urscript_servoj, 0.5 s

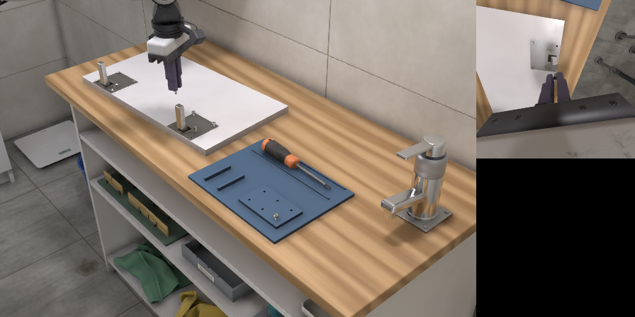R joints -69 111 101 86 68 81 -148, 749 250 146, 0 0 -100, -72 -69 0, 8. Torso joints 608. Camera 481 -944 778, 27 78 -57, 94 -35 -4
servoj([-1.2047, 1.9333, 1.7558, 1.5093, 1.1920, 1.4173, -2.5763])
rq_move(237)
set_torso([0.608])

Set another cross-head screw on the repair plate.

servoj([-1.2298, 1.8674, 1.8832, 1.5118, 1.2394, 1.2875, -2.9026])
rq_move(255)
